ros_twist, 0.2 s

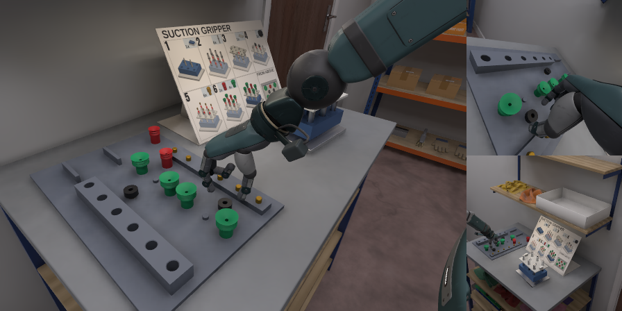R 484 242 55, 0 0 -100, 88 47 0, 26, tips 15 18 125, 15 75 126, 6 43 74. Base. Camera 224 507 365, 57 -62 -54, -71 -70 5

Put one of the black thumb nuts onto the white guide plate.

twist: {linear: {x: -0.001, y: 0.000, z: -0.075}, angular: {x: 0.00, y: 0.00, z: 0.00}}
gripper: {position: 0.019}
thumb: {thumb_x: 0.000, thumb_y: 0.009, thumb_z: 0.000}
index: {index_x: 0.003, index_y: -0.013, index_z: 0.000}
middle: {middle_x: 0.000, middle_y: 0.000, middle_z: 0.000}
cmd_vel: {linear: {x: 0.000, y: 0.000}, angular: {z: 0.00}}
